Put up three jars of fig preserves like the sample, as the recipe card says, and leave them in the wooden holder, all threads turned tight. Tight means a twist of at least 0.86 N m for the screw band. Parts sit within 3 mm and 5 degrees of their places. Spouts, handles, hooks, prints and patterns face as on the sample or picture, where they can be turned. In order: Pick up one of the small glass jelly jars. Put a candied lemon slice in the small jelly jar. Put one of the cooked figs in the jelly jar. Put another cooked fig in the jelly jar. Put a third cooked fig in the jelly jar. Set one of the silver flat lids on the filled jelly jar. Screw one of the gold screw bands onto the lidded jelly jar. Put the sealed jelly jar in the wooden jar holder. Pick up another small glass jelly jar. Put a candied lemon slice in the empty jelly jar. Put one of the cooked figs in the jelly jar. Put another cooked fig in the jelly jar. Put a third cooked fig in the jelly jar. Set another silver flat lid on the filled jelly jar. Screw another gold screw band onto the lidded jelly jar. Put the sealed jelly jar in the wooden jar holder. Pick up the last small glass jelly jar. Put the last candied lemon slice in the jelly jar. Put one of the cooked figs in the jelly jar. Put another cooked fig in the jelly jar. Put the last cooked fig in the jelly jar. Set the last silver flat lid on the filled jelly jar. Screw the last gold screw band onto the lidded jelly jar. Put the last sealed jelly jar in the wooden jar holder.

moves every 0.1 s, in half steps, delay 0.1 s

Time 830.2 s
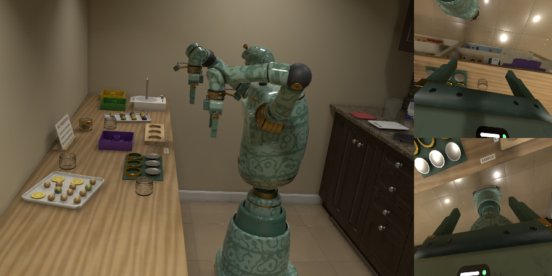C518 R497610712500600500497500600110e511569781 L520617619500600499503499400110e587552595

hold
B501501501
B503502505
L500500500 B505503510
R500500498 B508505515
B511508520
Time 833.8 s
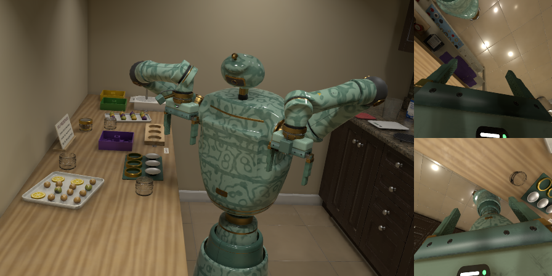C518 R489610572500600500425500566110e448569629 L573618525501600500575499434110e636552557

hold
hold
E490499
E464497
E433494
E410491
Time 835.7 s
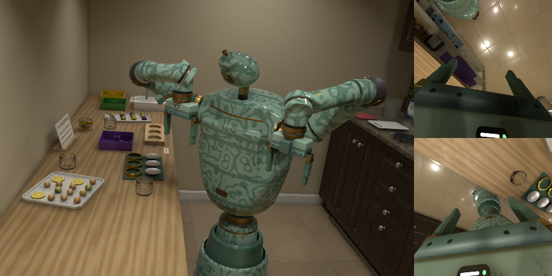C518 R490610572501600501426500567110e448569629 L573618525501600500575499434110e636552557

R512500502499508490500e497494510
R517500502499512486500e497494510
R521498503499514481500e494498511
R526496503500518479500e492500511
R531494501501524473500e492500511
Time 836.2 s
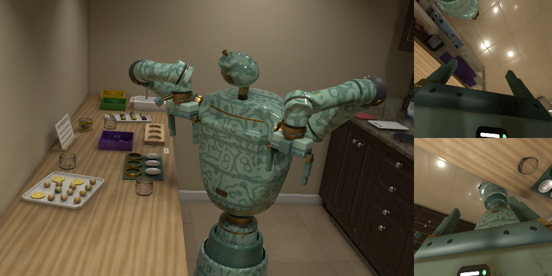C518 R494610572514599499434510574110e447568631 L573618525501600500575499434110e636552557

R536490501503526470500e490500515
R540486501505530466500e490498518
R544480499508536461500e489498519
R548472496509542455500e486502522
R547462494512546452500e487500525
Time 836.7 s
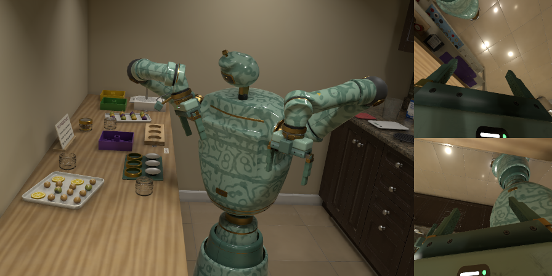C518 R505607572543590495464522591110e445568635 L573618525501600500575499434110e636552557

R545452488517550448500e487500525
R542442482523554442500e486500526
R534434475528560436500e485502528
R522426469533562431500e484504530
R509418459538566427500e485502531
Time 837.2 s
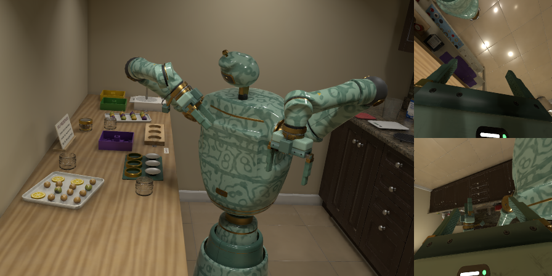C518 R516592567578559479523505597110e441567642 L573618525501600500575499434110e636552557

R490414451544568424500e484504534
R468416446550568418500e484506534
R446420441552568412500e486504534
R422430439555568407500e486506534
R401448439558568402500e485508535
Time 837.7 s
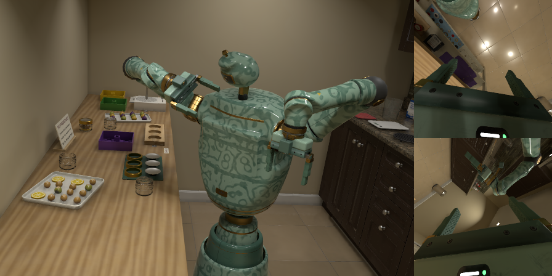C518 R508570552580514442552434555110e438568650 L573618525501600500575499434110e636552557

R382468445560566398500
R366490454560566398500
R354514466558566397500
R349538481556570398500
R346562498555572400500
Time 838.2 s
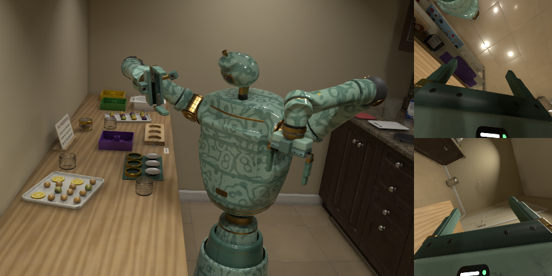C518 R473567540535501406477403491110e435569659 L573618525501600500575499434110e636552557

R347580517552572405500e492510532
R354594538550574413500e490514531
R367602560547574423500e492512532
R385604576546572432500e494510528
R408600589546564441500e496510525
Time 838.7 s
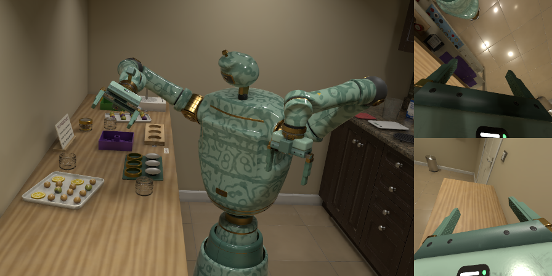C518 R435591549484539410409460499110e432572669 L573617525501600500575499434110e636552557

R426594598547560448500e496510525
R443584604546554454500e497508521
R462576607544546460500e498506520
R477566604542540464500e498508517
R487552598541536467500e499506515
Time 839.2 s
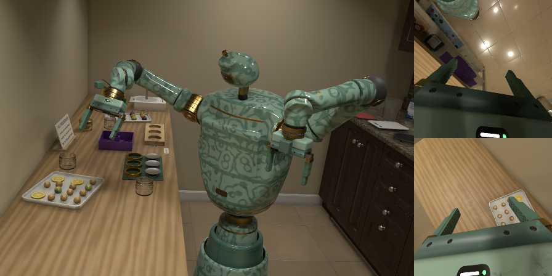C518 R419615576474581447408495538110e431575676 L573617525501600500575499434110e636552557

R495544593539530471500e499508515
R501532585534524475500e499508515
R505524578530520478500e499506511
R507518570529516480500e499506511
R508514561526512482500e498508508
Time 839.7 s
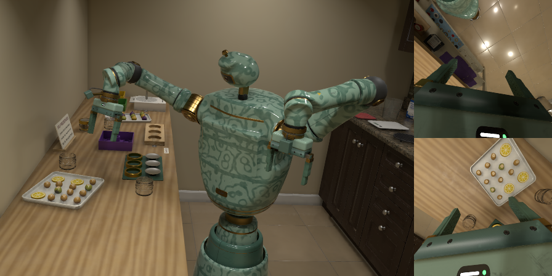C518 R419624599488597480419502559110e430578681 L573617525501600500575499434110e636552557

R506510551521510486500e500504509
R506506544517508489500e501502507
R506504535514506492500e500502504
R504502525511504492500e499502502
R502500517507502495500e499502502
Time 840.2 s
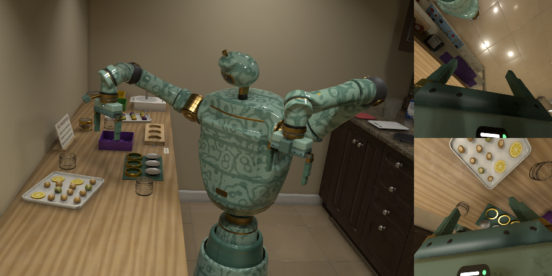C518 R421627611498600497424500565110e430579684 L573617525501600500575499434110e636552557

R501500510504502497500
hold
hold
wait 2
L503502495499500502500
L506506485496500507500
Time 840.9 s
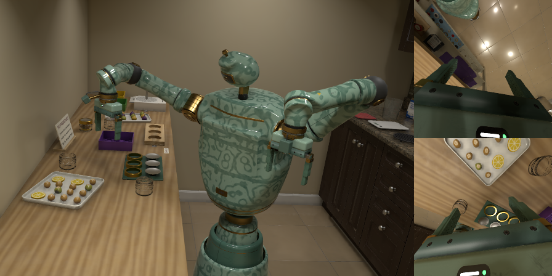C518 R421627613500600500425500566110e430580684 L573618525501600500575499434110e636552557

L510510474494502511500
L513516464492502514500e531534494
L512524457489504517500e536544492
L512532449485506519500e542558486
L506540444484510521500
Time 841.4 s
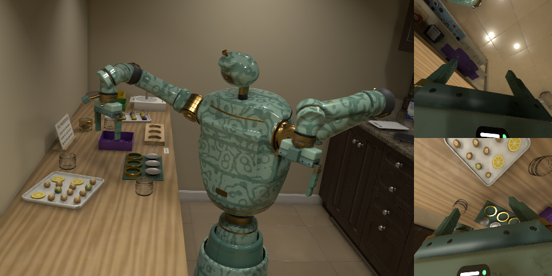C518 R421627613500600500425500566110e430580684 L576623515488599493573504432110e644560555

L498548442483514523500
L482554442480518523500
L462560445475522525500e521602461
L438562450470530525500e506614451
L410558460469536524500e488614443
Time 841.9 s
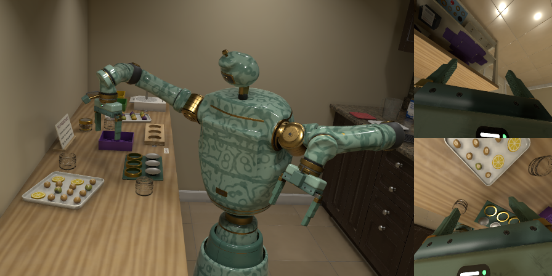C518 R421627613500600500425500566110e430580684 L570637500464591480559505420110e653584547

L382552474464544524500e468606437
R499500502 L356538492457550524500e447596435
L336522513449558522500e426586432
L328510527437566516500e411570433
L328502531422572505500e394556435
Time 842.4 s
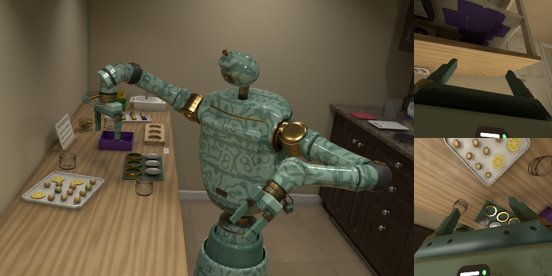C518 R421627613500600500425500566110e430580684 L533648497435571473516478404110e642612530

L332496540410574498500e383544443
L337488552402572496500e376530452
L344480565395570495500e372518464
L349474577391570495500e370506475
L361470588390566497500e373498486
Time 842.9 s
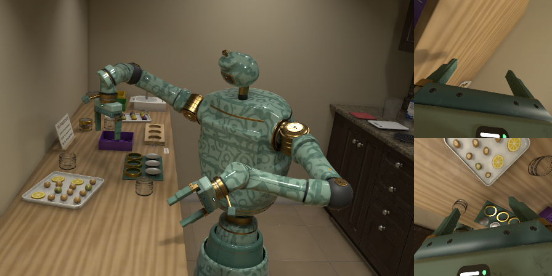C518 R421627613500600500425500566110e430580684 L488646510417548472463414465110e609623515

L372468601391562500500e378488495
L388468610392556502500e384480503
L404470614395552504500e394476510
L422474613406546505500e407476515
L437478607414540508500e419476519
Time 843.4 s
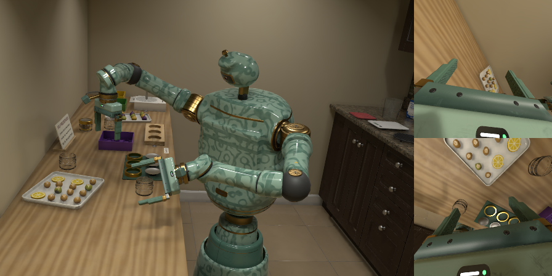C518 R421627613500600500425500566110e430580684 L457638539404524485473435571110e577619514

L452484597422536510500
L462488586433532509500
L472492569446524507500
L481494551459518505500
L489496533473512503500
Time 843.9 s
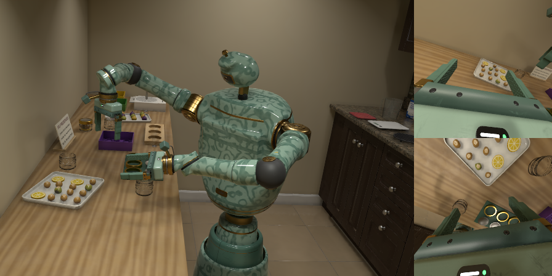C518 R421627613500600500425500566110e430580684 L445635561401513502501491600110e559612520

L496498516487506502500
hold
hold
L500498500
hold
R512504500 L502504501
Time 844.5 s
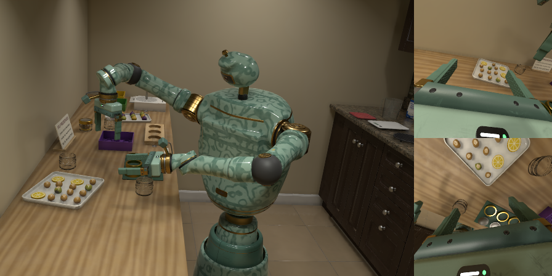C518 R421627613500600500425500566110e430580684 L444635564401512505505500600110e556611521

R538520493498498504500 L502516501
R563534489495496504500 L502524501499500502500
R577542488493496505500 L500526500
R585546487493498505468 L501528498500500500478
R590548485493496505500 L502528501
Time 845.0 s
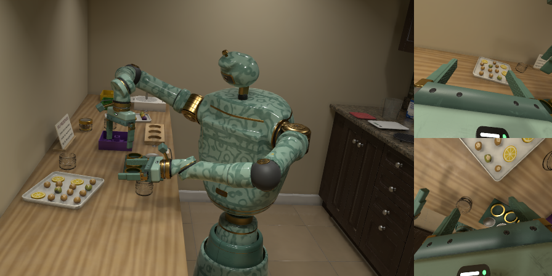C518 R435635611496600496424500565109e429581684 L444640564401512505505500600110e556615521

R588550484493496505500 L502526501
R586554485493496505500 L502526501
R577558488494496503500 L500526500
R560556490494498503500 L500524500
R542546493495498502500 L502520501
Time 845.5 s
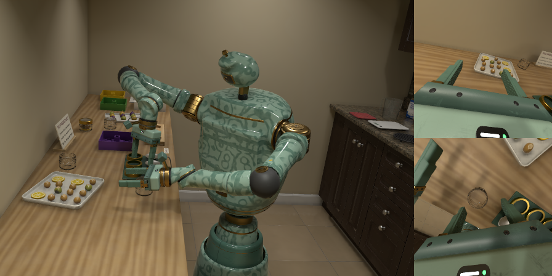C518 R457650607491599490422499562078e428582676 L444648564401512505505500600088e556621522

R520522497
hold
R502498501
hold
hold
R497530496
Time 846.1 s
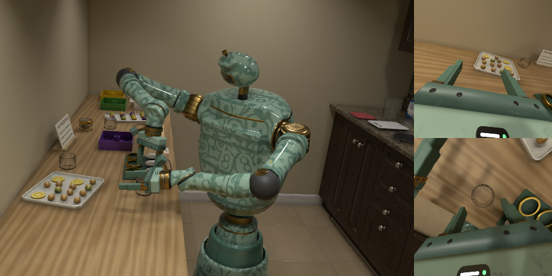C518 R461654606491599488421500562078e427584671 L444650564401512505505500600088e557624523

R494558494
R494558494
R496544495499500502500
R497536496
R499532497
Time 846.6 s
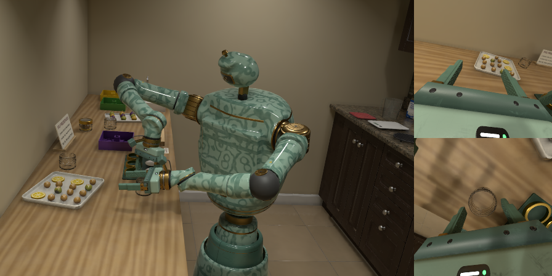C518 R459666605491599489421500562078e426590668 L444650564401512505505500600088e557623522

R499518497
R500504500
hold
R502500501500500500496
R500500500
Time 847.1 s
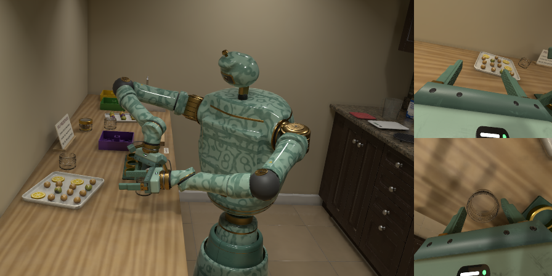C518 R459670604490599488421500562078e425593666 L444649564401512505505500600088e557623523

R500498500500500500496
hold
R502498501500500500496
hold
R500500500500500500496
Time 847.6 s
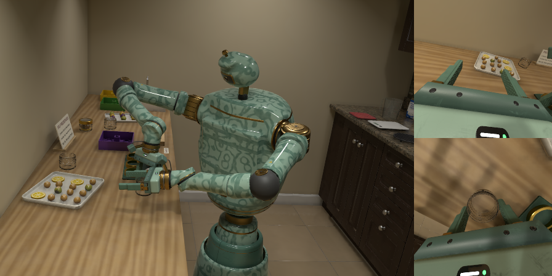C518 R459670604490599488421500562066e425593666 L444649564401512505505500600088e557623523

hold
hold
hold
R503474504500500500496
R503446506
R501424503
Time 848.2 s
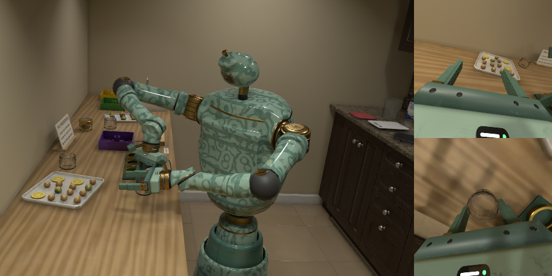C518 R459668604491599488421500562065e425592667 L444650564401512505505500600088e557624522

R498412499
R490404492
R481404485
R461420472
R442438459
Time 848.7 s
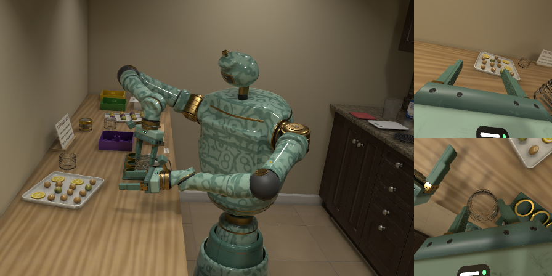C518 R457645603491599488421500562065e429580673 L444649564401512505505500600088e557624522

R429462447
R429478438
R453484427
R485484414
R516486408
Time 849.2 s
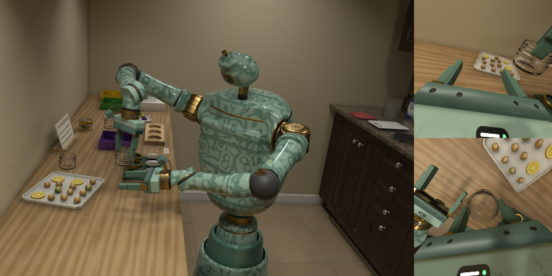C518 R441635588491599489421500562065e430577664 L444650564401512505505500600088e557623523

R535490407
R537494420
R531496435
R519498465
R508500489
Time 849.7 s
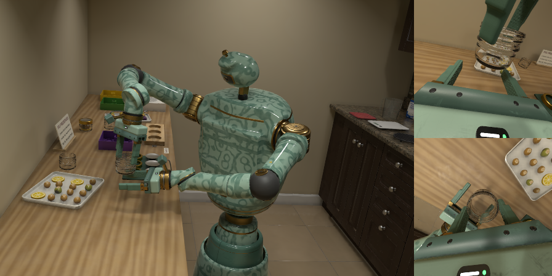C518 R447632566491599489421500562065e437575642 L444650564401512505505500600088e557623523

hold
hold
R501520503
R500540504
R500544504
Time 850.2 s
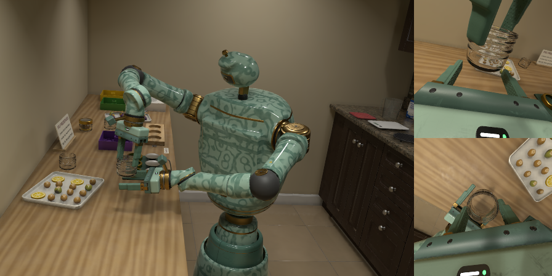C518 R448634564490599488421500562065e437576641 L444649564401512505505500600088e557623523

R501538503e495514497
R502522501e497506501
R502506501
hold
L502498501500500500460
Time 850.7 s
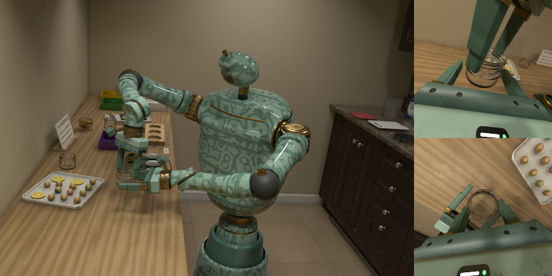C518 R448642565491599488421500562065e435579640 L444650564401512505505500600088e557624522

L502500501500500500460
L500500500499500502460
L500500500500500500460
L502498501500500500490
L502498501500500500490
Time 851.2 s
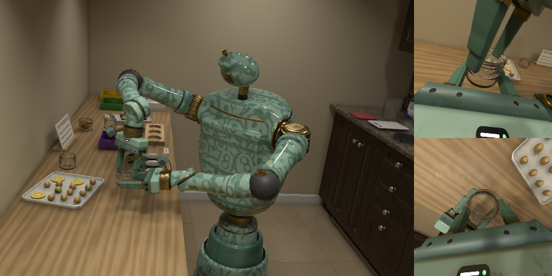C518 R448642565491599488421500562065e435579640 L444650564401512505505500600063e557624523

L502498501500500500490
hold
L500500500
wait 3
R502498501500500500512
hold
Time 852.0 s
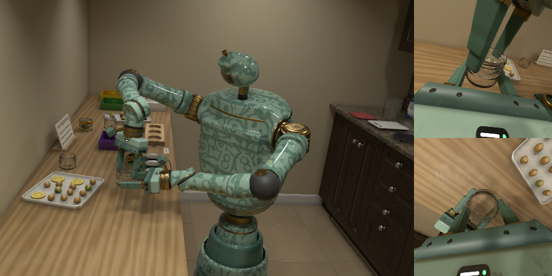C518 R448642565491599488421500562070e435579640 L444650564401512505505500600063e557624522

hold
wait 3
R499472506
R494450515
R482458545501500498500
R467482578504500497480
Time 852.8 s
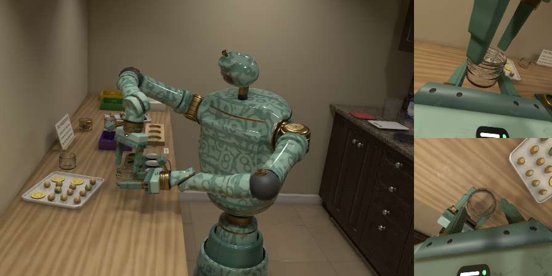C518 R447637566491599488421500562077e436577642 L444650564401512505505500600063e557624522

R457500595504500497500
R457512600505500496500
R456520597506500497500
R452528592505502498500
R440532581505500498500
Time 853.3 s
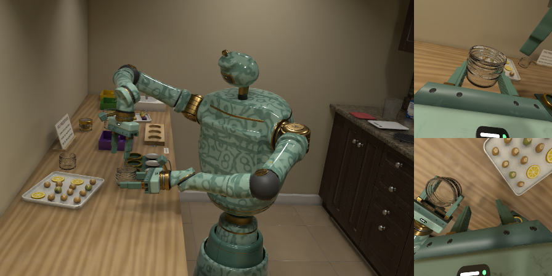C518 R436637590493599491421500562057e429579665 L444650564401512505505500600063e557624522

R426532569506500497500
R412528552506500497500
R405526539506500497500
R403528531
R405536528504500497500
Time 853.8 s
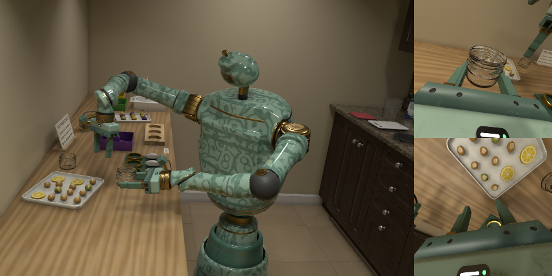C518 R415645606497600495421500562057e426589680 L444650564401512505505500600063e557624522

R416554525505500498500
R430570519505500498500
R449572513503500499500e493526483
R468564508503500499500
R486538504
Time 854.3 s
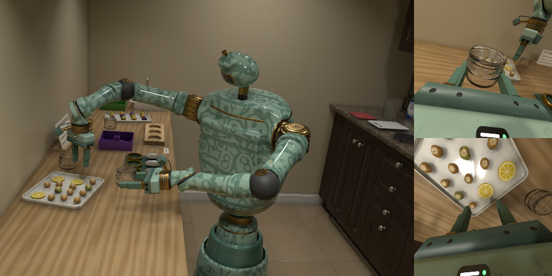C518 R395660612500600499421500562057e425597678 L444650564401512505505500600063e557624522

R497512501
hold
hold
hold
hold
R503498499
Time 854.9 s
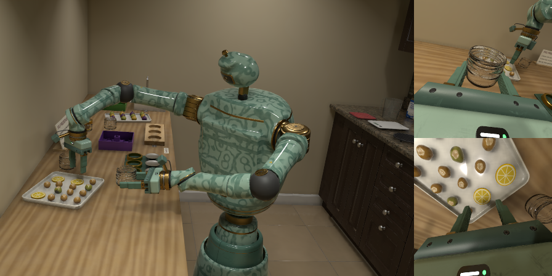C518 R393666613500600500421500562057e424599676 L444650564401512505505500600063e557624522

hold
hold
hold
R499520497
R497542496
R497548496
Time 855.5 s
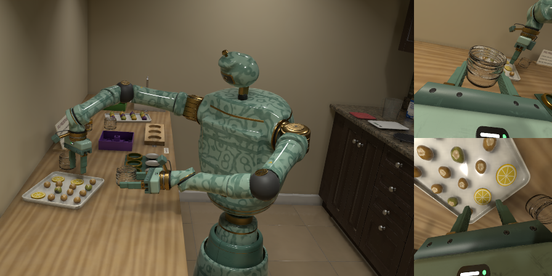C518 R393667612500600500421500562057e424600676 L444650564401512505505500600063e557624522

R498542499
R500534500
R502526501
R502514501
hold
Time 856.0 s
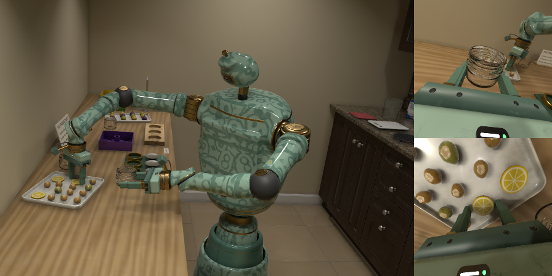C518 R392678612500600500421500562057e424604674 L444650564401512505505500600063e557624522

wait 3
R500500500
R500502500
hold
hold
R502500501
R502498501500500500497
hold
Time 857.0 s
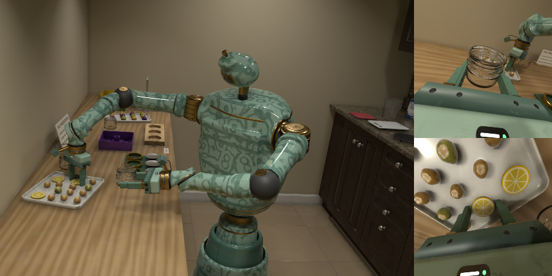C518 R392679612500600500421500562056e424605674 L444650564401512505505500600063e557624522

R500498500500500500497
hold
R502498501500500500497
hold
R502498501500500500497
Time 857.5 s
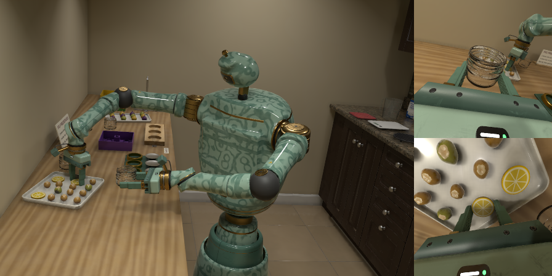C518 R392679612500600500421500562048e424605674 L444650564401512505505500600063e557624522

hold
hold
hold
R500472500
R504444497
R522430485
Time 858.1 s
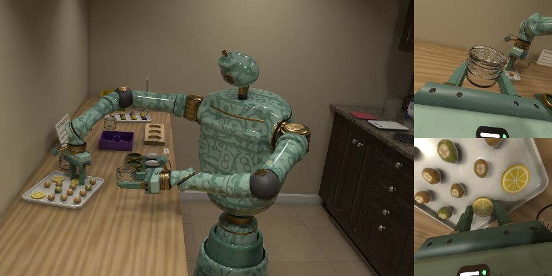C518 R392677611500600500421500562046e424604674 L444650564401512505505500600063e557624522

R541430467
R553432454e505456478 L502498501
R561436447500502500500
R565438447
R566438445
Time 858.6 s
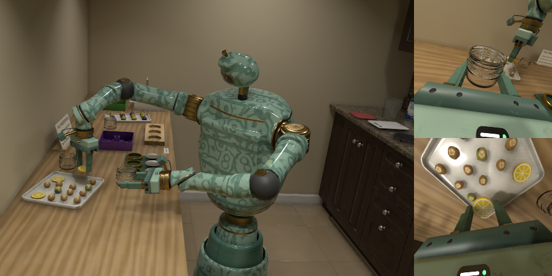C518 R403658602500600500422500562046e425594670 L444650564401512505505500600063e557624522

R565438447
R566438445
R566440445
R566440445
R567444443
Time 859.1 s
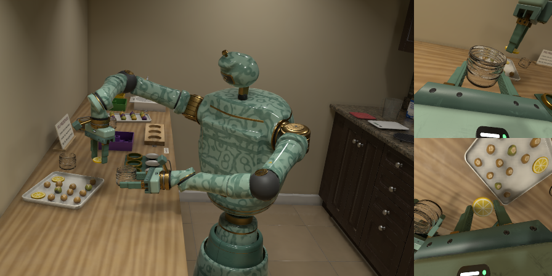C518 R421642587500600500422500562046e428583659 L444650564401512505505500600063e557624522

R571450441
R575466438
R576478437
R568490442
R554496455
